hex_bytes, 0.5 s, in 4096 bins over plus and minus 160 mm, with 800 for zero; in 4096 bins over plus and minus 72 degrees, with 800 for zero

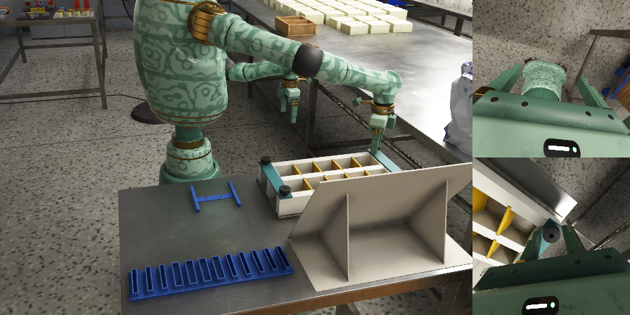R 454 654 1304, 0 100 0, 45 0 89, 42. L 214 709 1699, 0 100 0, 24 0 -97, 110. Base. Camera 1545, 0 47 88, 100 -1 0

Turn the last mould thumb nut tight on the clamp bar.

8007FC8087FE7FFBF7CE5800800800800800800000800800800
